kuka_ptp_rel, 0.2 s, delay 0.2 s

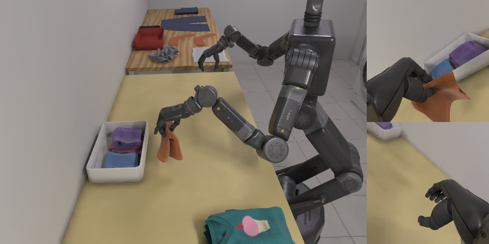R joints 39 35 -29 120 40 -89 23, 474 -157 183, 8 3 -100, 92 38 9, 50, tips 15 14 124, 21 79 125, 4 79 125, -12 80 121, -28 82 109. L joints 9 35 19 117 20 -76 19, 472 471 176, 31 12 -94, -87 -36 -33, 4, tips 17 -30 125, 22 -50 125, 4 -48 126, -13 -47 122, -28 -83 110. Torso joints 304. Base. Camera 55 1353 823, 30 -79 -53, -94 -34 -3

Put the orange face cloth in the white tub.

L: PTP_REL {A1 4.27, A2 0.34, A3 -2.88, A4 -6.86, A5 0.31, A6 1.38, A7 -1.18}
L: GRIP(0.0)
